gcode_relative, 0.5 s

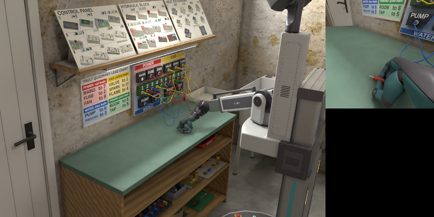R 597 -90 -5, -16 47 -87, 96 27 -3, 0, tips 19 34 103, 20 58 103, 7 36 87, -9 32 78, -18 32 70. Base. Camera -382 1827 1027, 48 -80 -37, -85 -52 2

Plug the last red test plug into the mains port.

G91 G1 X0.8 Y-0.2 Z1.8
M100 (thumb) 1.5 13.3 -8.4
M100 (index) 2.6 -11.8 -9.7
M100 (middle) 0.1 -2.9 -6.5
M100 (ring) 0.0 -1.1 -4.4
M100 (little) 1.2 -1.6 -6.7
